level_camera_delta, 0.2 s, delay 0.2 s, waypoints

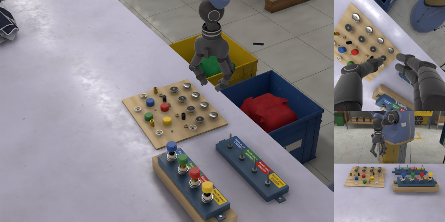R 101 1068 1489, 1 100 0, 92 -1 -39, 31, tips 0 -27 175, 15 26 177, -15 26 177. Base. Camera 2124, -3 62 78, 100 4 0

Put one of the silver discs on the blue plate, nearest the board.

R505585497499488500505t500497501i500502501m500502501 B500500500
